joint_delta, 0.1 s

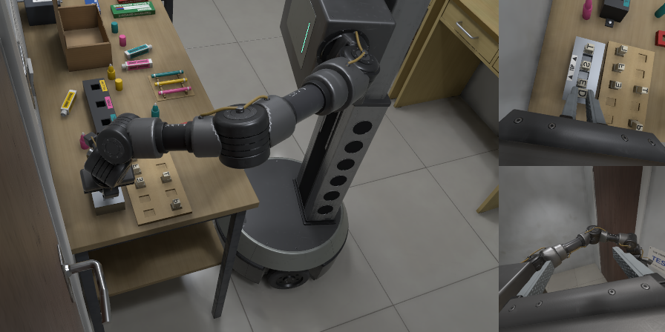R joints 88 20 -38 138 -51 -7 -59, 315 64 495, -4 100 -7, 100 4 6, 110. L joints 101 42 -120 67 -53 35 -133, 639 364 84, 10 -42 -90, -97 -23 0, 16. Torso joints 656. Base. Camera 535 1114 1070, -20 -62 -76, -98 14 14

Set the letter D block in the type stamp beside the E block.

L487498501495509496498495 B500500500
